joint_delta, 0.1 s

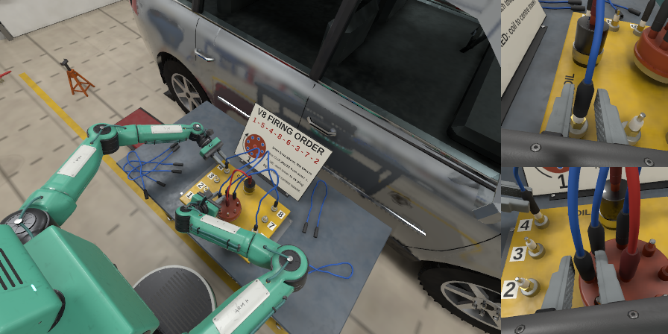R joints 88 15 -106 119 26 -91 -73, 553 38 147, 81 9 -57, 11 -99 0, 22. L joints 76 39 -97 65 -17 59 -100, 707 152 105, 0 -94 -35, -100 1 0, 22. Torso joints 700. Base. Camera 305 -279 1023, 43 30 -85, 64 -76 6

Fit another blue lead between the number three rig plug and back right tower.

R505499506523508478506508 L503514504499498516501508 B500500500
